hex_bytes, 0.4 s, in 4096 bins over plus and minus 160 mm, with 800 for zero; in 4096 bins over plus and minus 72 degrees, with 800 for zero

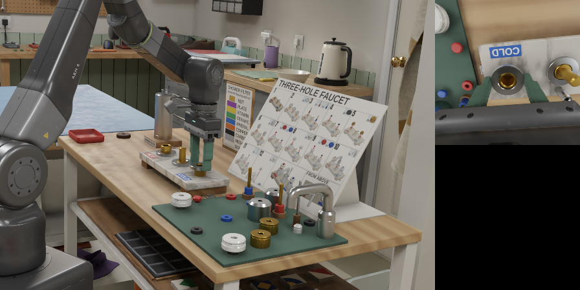R -17 422 1463, 0 100 -1, -49 1 87, 55. Base. Camera 495, 1 25 97, 100 -6 0

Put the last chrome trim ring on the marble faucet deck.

8007FF8F9800800800956800800800
